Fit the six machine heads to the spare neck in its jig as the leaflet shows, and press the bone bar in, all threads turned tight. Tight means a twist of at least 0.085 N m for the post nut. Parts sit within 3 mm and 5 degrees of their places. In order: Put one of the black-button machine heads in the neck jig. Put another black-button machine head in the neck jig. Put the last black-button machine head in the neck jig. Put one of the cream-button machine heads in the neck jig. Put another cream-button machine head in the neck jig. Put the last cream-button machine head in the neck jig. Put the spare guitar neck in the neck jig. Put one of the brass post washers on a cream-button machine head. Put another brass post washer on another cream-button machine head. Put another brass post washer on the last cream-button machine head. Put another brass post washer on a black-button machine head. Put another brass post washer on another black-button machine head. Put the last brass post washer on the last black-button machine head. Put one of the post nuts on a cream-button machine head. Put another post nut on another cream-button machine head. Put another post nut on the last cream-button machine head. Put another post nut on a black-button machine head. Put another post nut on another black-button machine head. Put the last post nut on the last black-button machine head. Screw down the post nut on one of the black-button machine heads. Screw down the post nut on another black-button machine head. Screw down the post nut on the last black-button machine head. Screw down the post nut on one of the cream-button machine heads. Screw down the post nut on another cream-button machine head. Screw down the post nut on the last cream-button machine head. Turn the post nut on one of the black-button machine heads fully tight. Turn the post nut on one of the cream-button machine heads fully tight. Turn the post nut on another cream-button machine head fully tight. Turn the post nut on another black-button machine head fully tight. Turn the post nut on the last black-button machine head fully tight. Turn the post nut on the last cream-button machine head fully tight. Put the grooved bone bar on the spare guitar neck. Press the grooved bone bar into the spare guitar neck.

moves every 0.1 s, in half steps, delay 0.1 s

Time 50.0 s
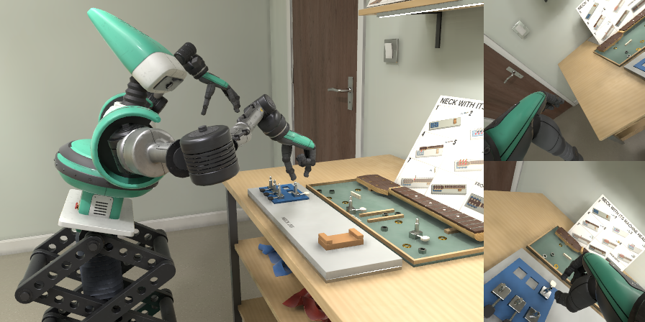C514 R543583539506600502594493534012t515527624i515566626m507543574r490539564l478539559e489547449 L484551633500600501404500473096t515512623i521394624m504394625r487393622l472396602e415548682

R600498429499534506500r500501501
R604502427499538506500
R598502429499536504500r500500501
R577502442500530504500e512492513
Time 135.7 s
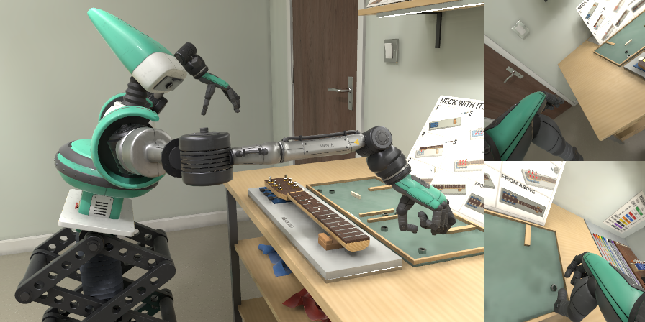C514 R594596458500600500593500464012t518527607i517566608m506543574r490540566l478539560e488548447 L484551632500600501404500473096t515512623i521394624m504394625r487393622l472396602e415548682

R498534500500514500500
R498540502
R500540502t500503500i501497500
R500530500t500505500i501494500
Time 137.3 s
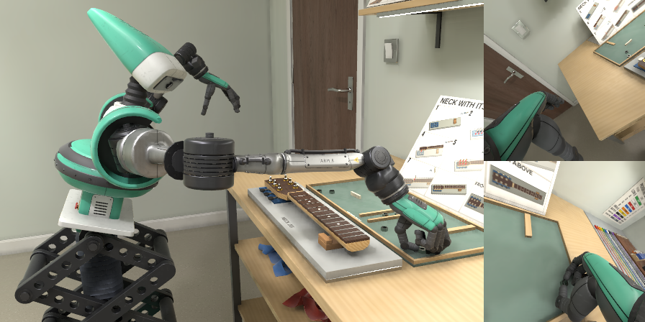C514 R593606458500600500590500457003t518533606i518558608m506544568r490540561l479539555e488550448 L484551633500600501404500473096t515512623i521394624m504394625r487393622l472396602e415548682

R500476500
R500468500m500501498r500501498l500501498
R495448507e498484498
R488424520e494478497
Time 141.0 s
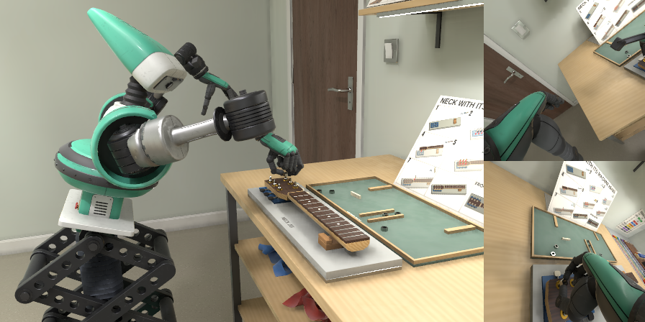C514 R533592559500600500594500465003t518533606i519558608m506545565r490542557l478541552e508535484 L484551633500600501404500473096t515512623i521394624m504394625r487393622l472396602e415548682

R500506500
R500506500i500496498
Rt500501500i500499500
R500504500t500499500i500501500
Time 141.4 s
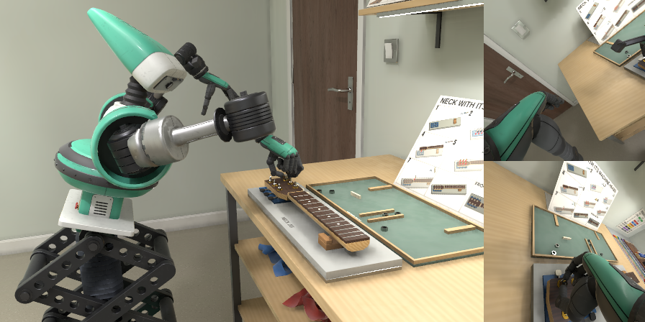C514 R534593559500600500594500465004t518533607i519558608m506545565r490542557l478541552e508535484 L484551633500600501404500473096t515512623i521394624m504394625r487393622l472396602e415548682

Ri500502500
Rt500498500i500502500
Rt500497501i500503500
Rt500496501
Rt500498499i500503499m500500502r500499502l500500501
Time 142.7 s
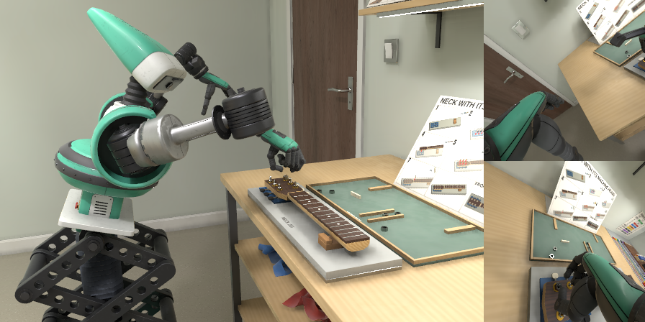C514 R535588559500600500595500468009t518530607i518564608m506543574r490541563l479539558e507533482 L484551633500600501404500473096t515512623i521394624m504394625r487393622l472396602e415548682

R585512499500422502500r500500502e484528437
R600528497502404502500e484544436
R606534497502400500500r500499501e488546449
R600538497502404498500r500499501
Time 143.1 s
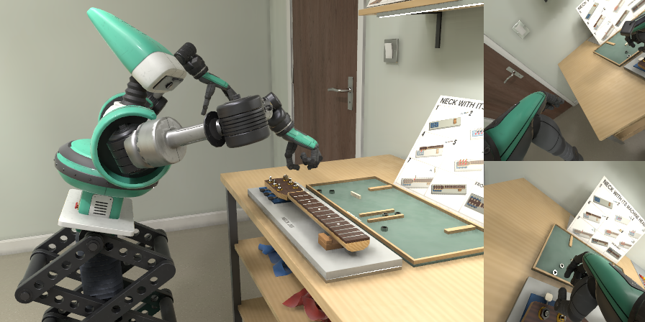C514 R552589559498600500597501525010t518529607i518565608m506543574r490541565l478539559e504539470 L484551632500600501404500473096t515512623i521394624m504394625r487393622l472396602e415548682

R583530500503420496500
R558522499504444498500
R534512498504470498500
R512506500502488498500
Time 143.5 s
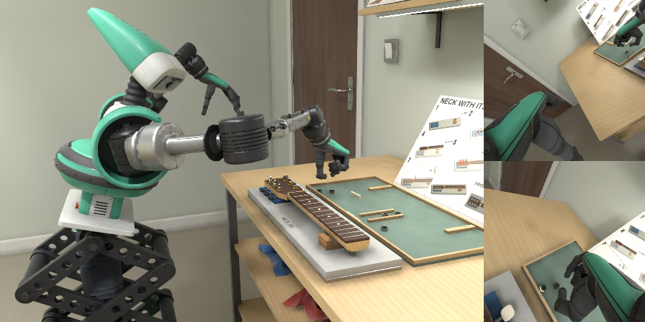C514 R567595559499600500573500568010t518529607i518565608m506543574r490540566l478539559e505545470 L484551633500600501404500473096t515512623i521394624m504394625r487393622l472396602e415548682

hold
hold
hold
R500500500500490500500t500499500i500501500
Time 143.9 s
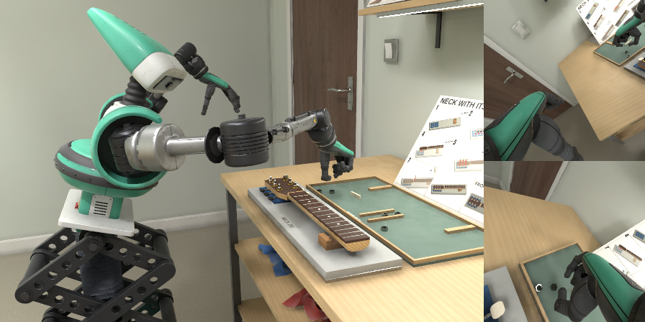C514 R568595559500600501572499570010t518529607i518565608m506543574r490540566l478539559e505546470 L484551633500600501404500473096t515512623i521394624m504394625r487393622l472396602e415548682

R500502500500480500500
R500508500500464500500
R500518500500456500500
R500530502500458500500
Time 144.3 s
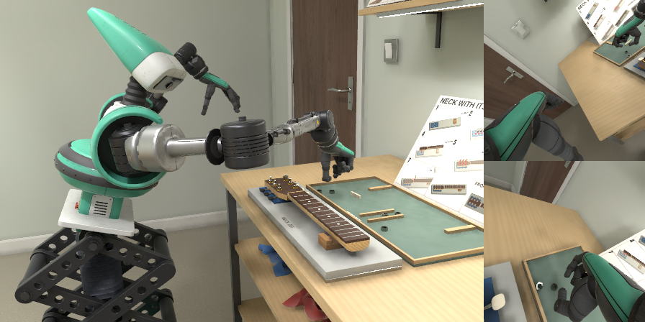C514 R568596559500600500562499579012t518528607i518566608m506543574r490540566l478539559e505547470 L484551633500600501404500473096t515512623i521394624m504394625r487393622l472396602e415548682

R500538502500470502500e505518509
R500538502
R500532500500496500500t500503500i500497500
R498524498t500505500i500495500
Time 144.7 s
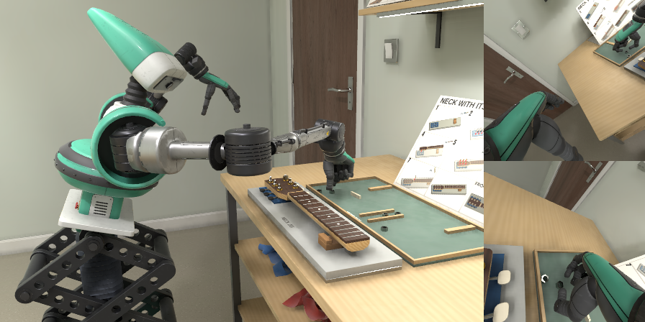C514 R568603559500600500543500590012t518528607i518566608m506543574r490540566l478539559e507551472 L484551633500600501404500473096t515512623i521394624m504394625r487393622l472396602e415548682

R500514498i500495500
R500508498i501495500
Rt500502500i501495500
Ri501495500
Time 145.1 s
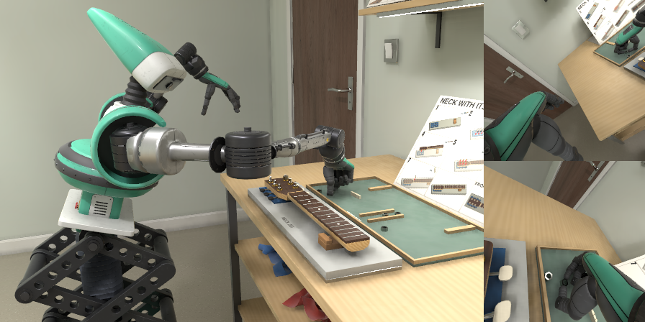C514 R568606559500600501543499590004t518533607i518561608m506543574r490540566l478539559e507553472 L484551632500600501404500473096t515512623i521394624m504394625r487393622l472396602e415548682

Rt500499499i500499499
Rt500502498i500498498m500500497r500500498l501501498
Rr500500497
Rt501504498i501496499m500500497l501500497
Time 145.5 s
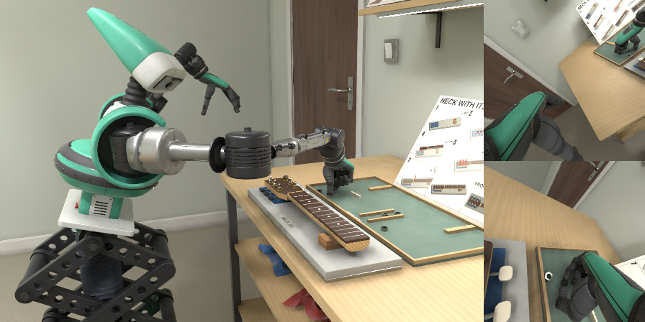C514 R568606559500600501543500590003t517533606i518559607m506543572r490540565l479539558e507553472 L484551633500600501404500473096t515512623i521394624m504394625r487393622l472396602e415548682

R500498500m500500497r500500497l500500498
R500496500t500502499m500500497r500500497l500500498
R500492500m500500497r500500497l500500498
R498486500i500496498m500500497r500500497l500501498
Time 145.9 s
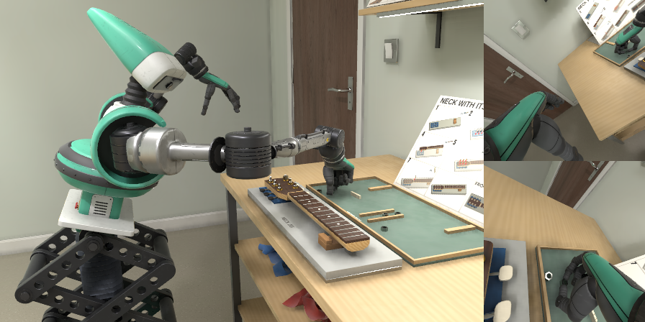C514 R568606559500600500543500590002t518534606i519559608m506543569r490540561l479540555e507553472 L484551633500600501404500473096t515512623i521394624m504394625r487393622l472396602e415548682

R498476500
R500468500
R494450499m500501498r499501499l500501498
R479426495500504500500
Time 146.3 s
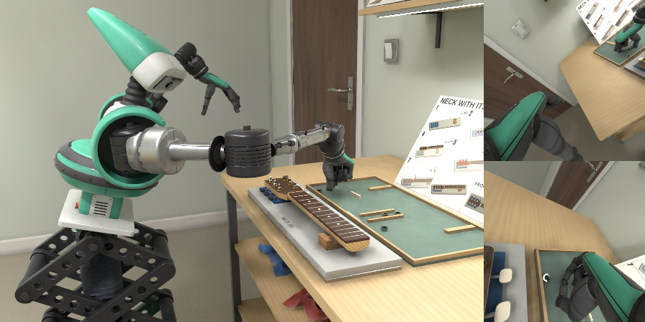C514 R568602559500600500543500590002t518534606i518559608m507543566r491540559l479541554e506551472 L484551632500600501404500473096t515512623i521394624m504394625r487393622l472396602e415548682

R452416486500512500500e477460463
R423428477500520500500r500502499e465458446
R398456471500524500500
R387480468500526502500
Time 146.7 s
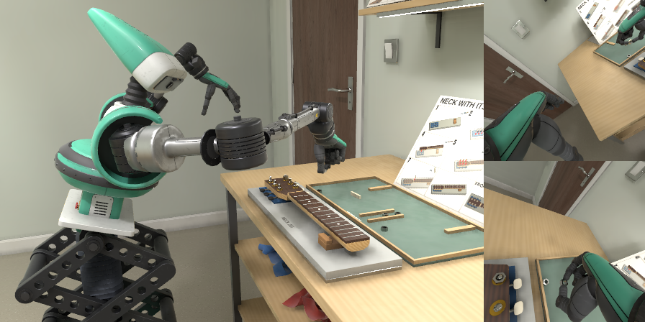C514 R559588557500600501550499587003t518534606i518559608m507544565r490541558l478541552e502545465 L484551633500600501404500473096t515512623i521394624m504394625r487393622l472396602e415548682

R398498471500524502500
R423506479500518502500
R452514488498512502500
R477520495
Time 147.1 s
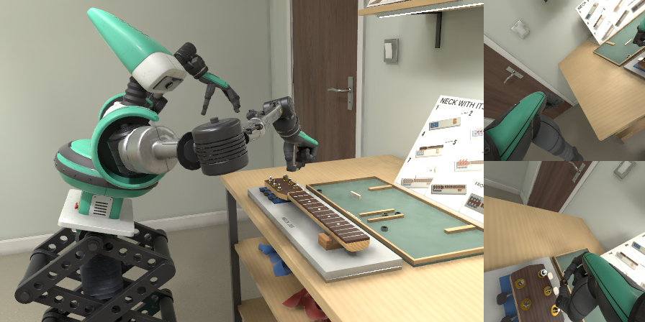C514 R539586551501600501564498577003t518534606i518558608m507544564r490543557l478541552e493544453 L484551632500600501404500473096t515512623i521394624m504394625r487393622l472396602e415548682

R494520499
R498512500
hold
hold
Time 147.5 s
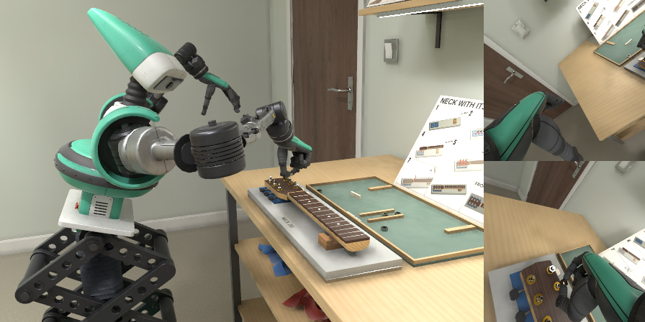C514 R537589551500600500565500576003t518534606i518559608m507544564r490543557l478541552e493545452 L484551633500600501404500473096t515512623i521394624m504394625r487393622l472396602e415548682

hold
R502502500
R502504500
R500506500
R498508500
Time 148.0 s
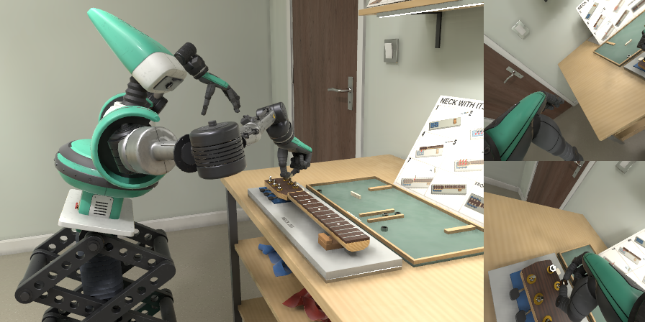C514 R537590551500600500565500576003t518534606i518558608m507544564r490543557l478541552e493546452 L484551632500600501404500473096t515512623i521394624m504394625r487393622l472396602e416548682

R500510500
R500508500
R500508500
R498506500
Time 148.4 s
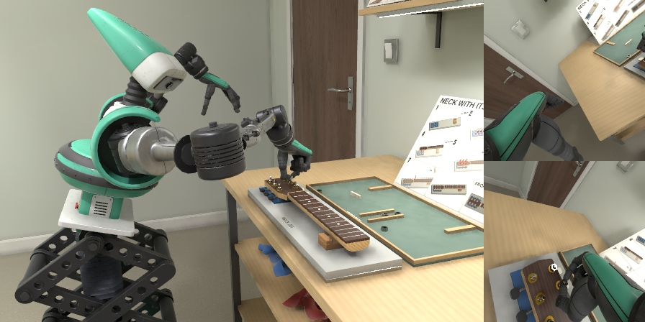C514 R537592551500600500565500576003t518534606i518559608m507544564r490543557l478541552e493546452 L484551632500600501404500473096t515512623i521394624m504394625r487393622l472396602e415548682

R500506498
R500506498t500501499
R500506500t500501500i500499500
R500504500t500499500i500501500
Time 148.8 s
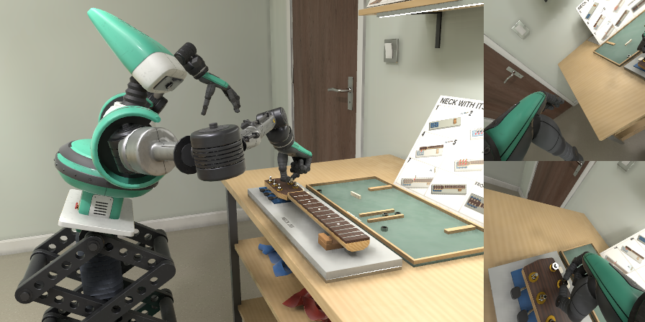C514 R537593550500600500565500576003t518534606i518558608m507544564r490543557l478541552e493547452 L484551633500600501404500473096t515512623i521394624m504394625r487393622l472396602e415548682

R500502500t500498500
Rt500498500i500502500
Rt500497500i500503500
Rt500497500
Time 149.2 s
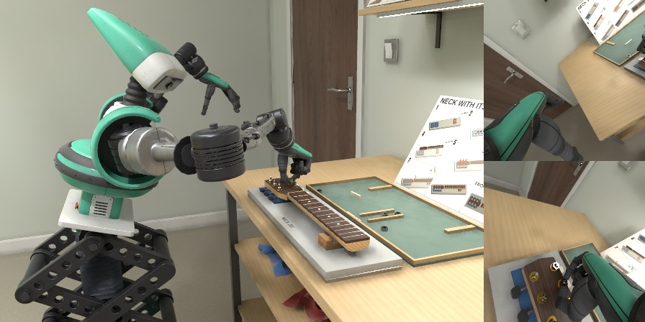C514 R537594551500600500565500576006t518532606i518560608m507544564r490543557l478541552e493547452 L484551633500600501404500473096t515512623i521394624m504394625r487393622l472396602e415548682

Rt500498500i500503500m500500502r500499502l500499501
Rt499500500m500499505r500498503l500500503
Rt500501500m500499507r500498504l501498505
R500492500m500500506r500498504l500499503
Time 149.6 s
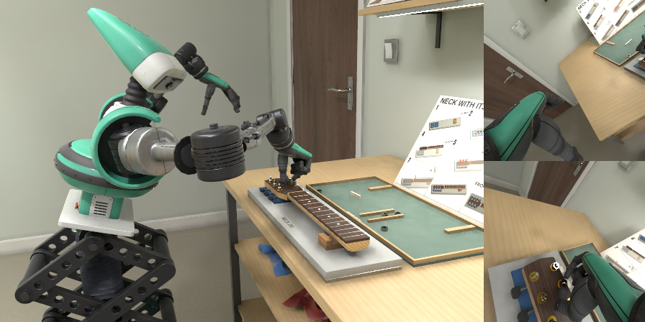C514 R537594551500600500565500576010t518529606i518564608m507544567r490541559l478541553e493547452 L484551633500600501404500473096t515512623i521394624m504394625r487393622l472396602e415548682

R500478500m500500504e498488498
R501464496m500500503r500500502l500500502e496484499
R505458491500496500500r500500502e493486495
R519466475500492500500t499498500i499502499r500500502e488498487
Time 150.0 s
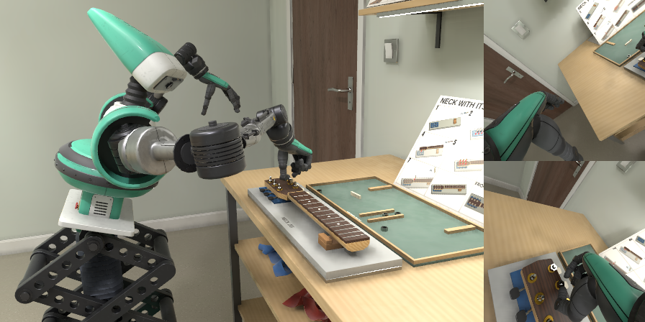C514 R537590550500600500565500576009t518530606i518564608m507543573r490540563l478540557e492545452 L484551633500600501404500473096t515512623i521394624m504394625r487393622l472396602e415548682

R536482453500484500500r500500502l500500501e481506480
R556496429500478500500t500498500e474514473
R571502410500472500500i500501500r500501501l501500501e477516477
R580508399500468500500e486518486
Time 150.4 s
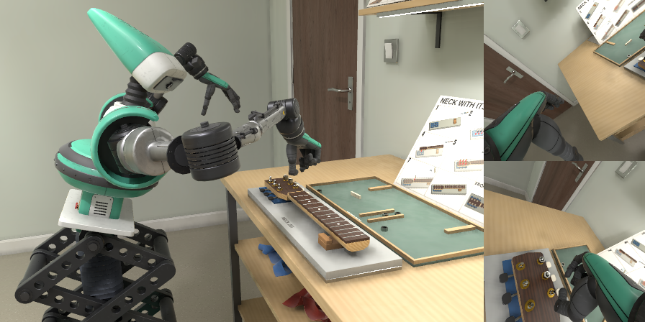C514 R545586540500600500555500583012t517528606i517566607m507543574r490540565l478540559e488547448 L484551633500600501404500473096t515512623i521394624m504394625r487393622l472396602e415548682

R582514395500464500500e495514495
R581520393500464500500l500499501e507510505
R583524393500464500500
R584526395500464498500
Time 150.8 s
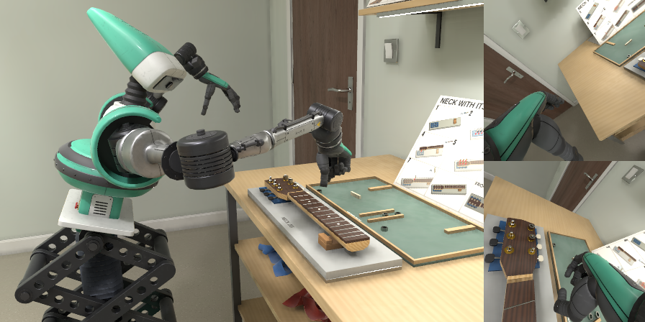C514 R561589518499600501534499594012t518528606i517566607m507543574r490540566l479539560e489549448 L484551633500600501404500473096t515512623i521394624m504394625r487393622l472396602e415547682

R584528395500466498500
R578522401498468498500
R570518413498472498500
R556512431498476498500
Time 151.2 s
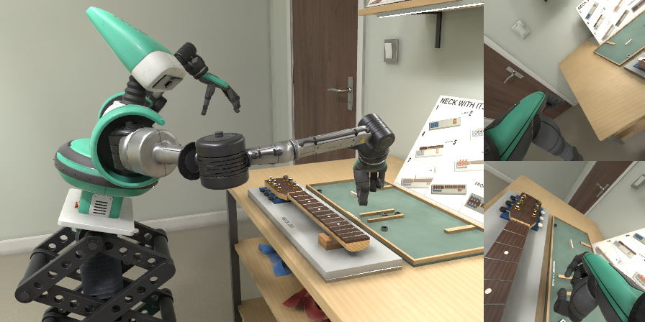C514 R575594500500600502514499599012t518528606i517566607m507543574r490540566l479539560e496551455 L484551632500600501404500473096t515512623i521394624m504394625r487393622l472396602e415547682

R538508451498484498500
R523504471498490498500
hold
R503500496
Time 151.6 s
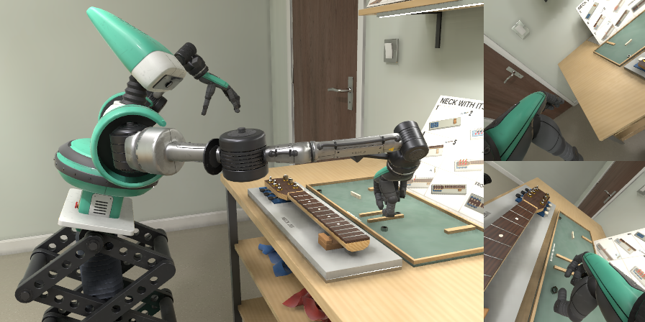C514 R584596489500600502501498600012t518528606i517566607m507543574r490540566l479539560e505552470 L484551633500600501404500473096t515512623i521394624m504394625r487393622l472396602e415547682

R502498498498500500500
hold
hold
R498500500500508500500
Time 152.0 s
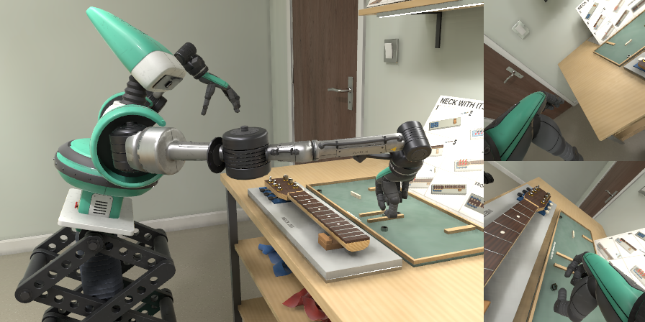C514 R584596489500600501501499600012t518528606i517566607m507543574r490540566l479539560e506552471 L484551632500600501404500473096t515512623i521394624m504394625r487393622l472396602e415547682

R500502500500520500500
R500508498500536500500e466498438
R500516498500546500500
R498530498500542500500
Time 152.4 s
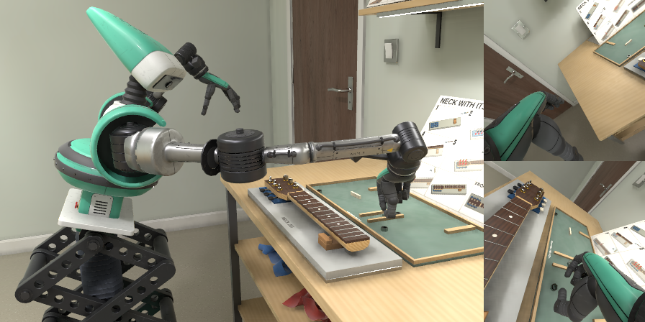C514 R584596489500600501513499599012t518528606i517566607m507543574r490540566l479539560e503552465 L484551633500600501404500473096t515512623i521394624m504394625r487393622l472396602e415547682

R500534500500530498500
R498538500
R500534498502506500500t500503500i500498500
R500526498t500505500i500495500
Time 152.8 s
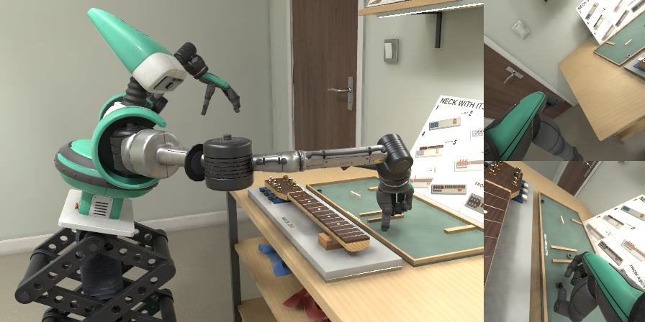C514 R584603489500600500534500594012t518528606i517566607m507543574r490540566l479539560e497553456 L484551632500600501404500473096t515512623i521394624m504394625r487393622l472396602e416548682

R500514500500500500500
R498506500i501495500
R498502500i501495500
Rt500501500
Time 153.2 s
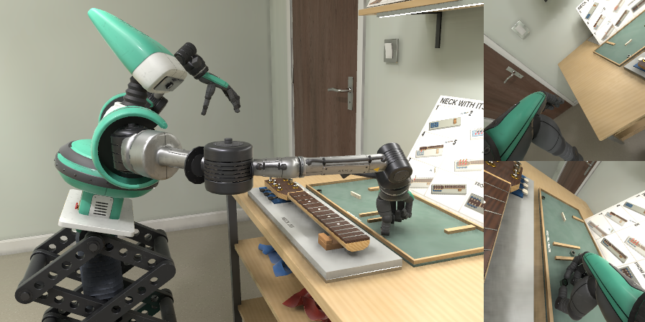C514 R584606489500600501535499594005t518532606i518561607m507543574r490540566l479539560e497555456 L484551632500600501404500473096t515512623i521394624m504394625r487393622l472396602e416548682

Ri499500500
Rt500501499i500499499m500500499r500500499l500500499
Rt500502498i500498499m500500497r500500497l501500497
hold
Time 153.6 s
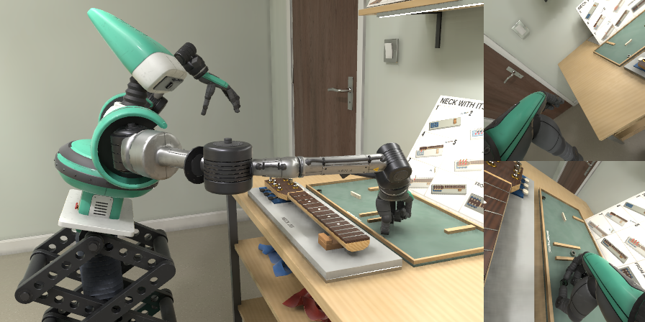C514 R584606489500600501535499594004t517533606i518560607m507543574r490540566l479539560e497555456 L484551633500600501404500473096t515512623i521394624m504394625r487393622l472396602e416548682

R500500500t500503499i500496499m500500497r500500497l501501497
R500496498m500500497r500500497l501500497
R500492498i501496499m500500497
R500486500i501496499m500500497r500500497l500500498
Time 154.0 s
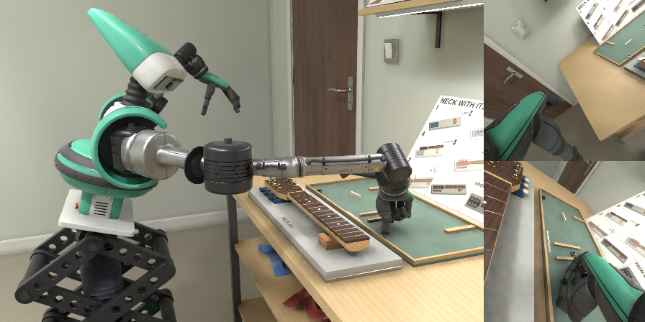C514 R584606488500600500535500594003t517534606i518559607m507543570r490540561l479539555e497555456 L484551633500600501404500473096t515512623i521394624m504394625r487393622l472396602e416548682

R500478502m500500497l500501498
R500470500
R495452505m500501498r500501498
R486428516500502500500m500501498l500501499
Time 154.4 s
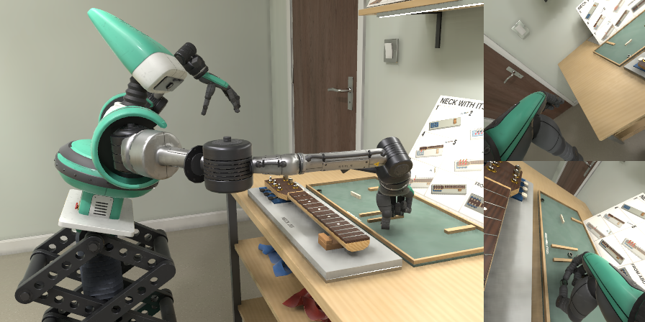C514 R584603488500600500535499594002t517534606i519559608m507543566r490540559l479540553e497554456 L484551632500600501404500473096t515512623i521394624m504394625r487393622l472396602e416548682

R470418534500506500500e475470475
R452426554500512500500e463472464
R435452575500516500500i500496498r499502499e457484459
R421476591500516500500e455496459
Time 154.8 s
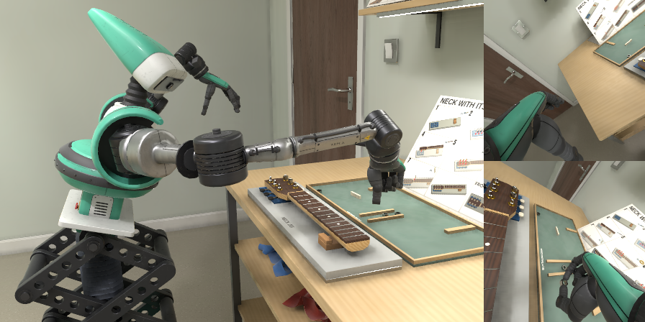C514 R577587497500600500540500592003t517534606i519559608m507544565r490541558l479541552e490548450 L484551633500600501404500473096t515512623i521394624m504394625r487393622l472396602e415548682

R413494598502518502500e462500467
R412500600502518502500e471502475
R412498602502520500500e480498484
R410500602500520500500e494494497
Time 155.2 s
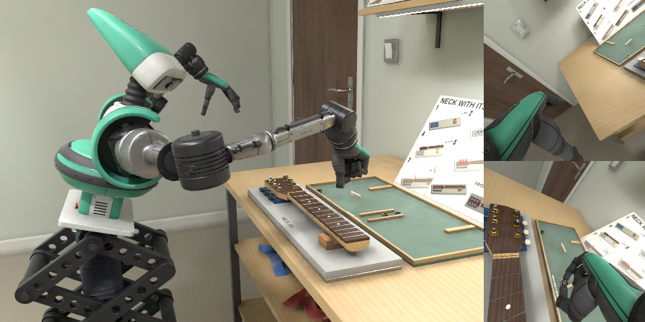C514 R561586516501600500551499586003t517534606i518559608m507544564r490543557l479541552e484548444 L484551632500600501404500473096t515512623i521394624m504394625r487393622l472396602e416548682

R413500598500518502500
R419498593502516502500
R433502577502514502500
R453506556502510500500
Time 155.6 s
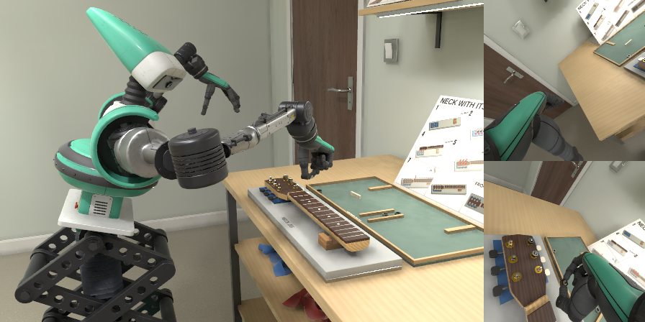C514 R546586533500600500561500580003t517534606i518559608m507544564r490543557l479541552e485547445 L484551633500600501404500473096t515512623i521394624m504394625r487393622l472396602e415547682

R472514532500506500500
R486520514500504502500
R494518503
R498510500
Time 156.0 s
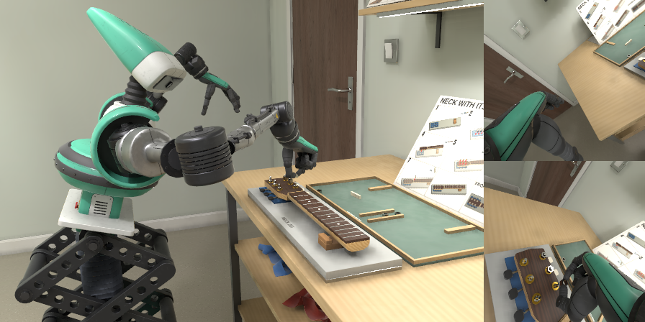C514 R539588541500600500565500576003t517534606i518559608m507544564r490543557l479541552e487547447 L484551633500600501404500473096t515512623i521394624m504394625r487393622l472396602e415547682

hold
hold
R502502500
R502504500
R500506500
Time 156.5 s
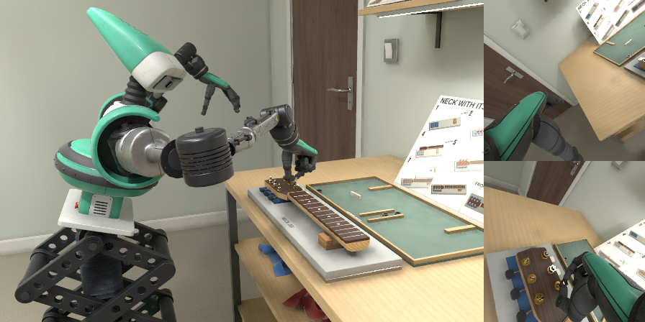C514 R539590541500600501565500576003t517534606i518559608m507544564r490543557l479541552e487547447 L484551633500600501404500473096t515512623i521394624m504394625r487393622l472396602e415547682

R500508500
R500508500
R500508500
R498508500
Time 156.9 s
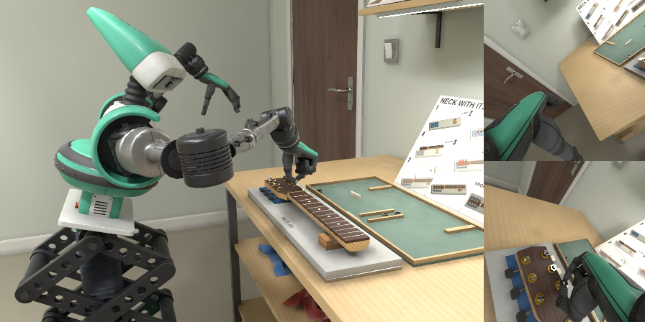C514 R540591541500600500565500576003t517534606i518559608m507544564r490543557l479541552e487548447 L484551633500600501404500473096t515512623i521394624m504394625r487393622l472396602e415547682

R498508500
R500506500
R500506500t501502500
Rt500501500i500499499
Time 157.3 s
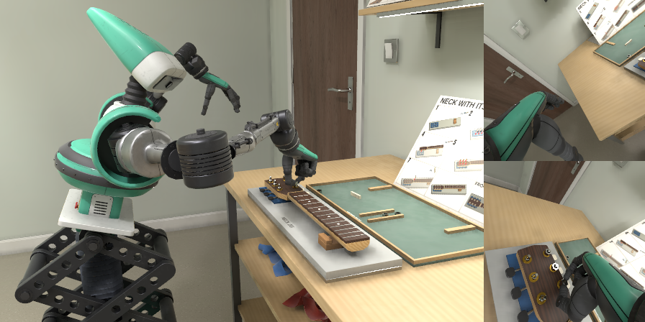C514 R539593541500600501565500576003t517534606i518559608m507544564r490543557l479541552e487548447 L484551633500600501404500473096t515512623i521394624m504394625r487393622l472396602e415547682

R500504500t500499500i500501500
Rt500499499i500502500
Rt500498500i500502500
Rt500497501i500503500
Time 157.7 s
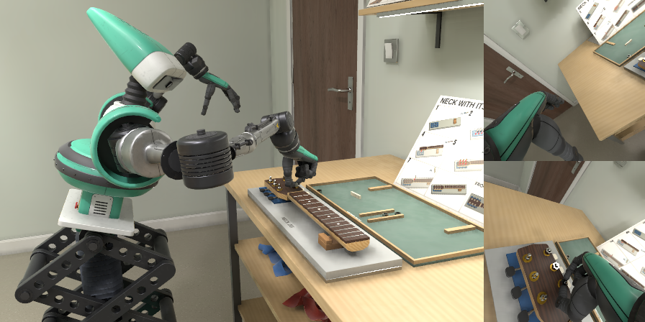C514 R539594541500600500565500576005t518532606i518560608m507544564r490543557l479541552e487548447 L484551632500600501404500473096t515512623i521394624m504394625r487393622l472396602e415547682

Rt500497501
Rt500498500i500503500m500500501r500500501l500500501
Rt500500499m500499505r500500503l500498503
Rm500500506r500498506l501497503
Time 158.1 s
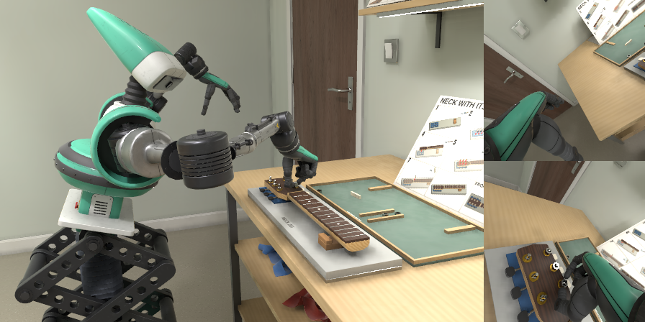C514 R539594541500600500565500576010t518529607i518563608m507544565r490543558l478541553e487548447 L484551633500600501404500473096t515512623i521394624m504394625r487393622l472396602e415547682

R500492498m500500506l501498503
R500478500m500500505r500500503
R502466502500496498500r500500502l500500502e500486500
R505458507500492498500r500500502e505480505
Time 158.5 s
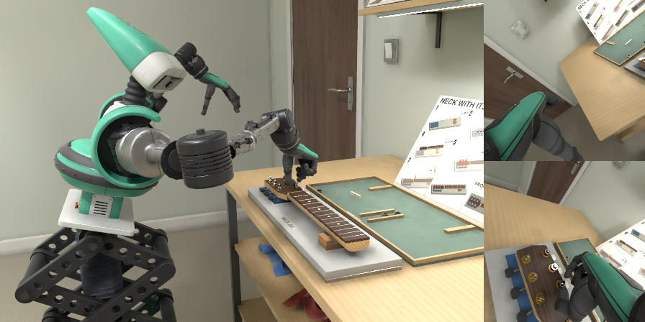C514 R540591541500600501565500576009t518530606i518564608m507544573r490541563l479538556e487548447 L484551632500600501404500473096t515512623i521394624m504394625r487393622l472396602e415547682

R514466518500478500500t499498500i499502500l500500502
R528484533500458500500r500500502
R546510549500434500500t500498500r500499501
R560526563500416500500r500499501l500501501
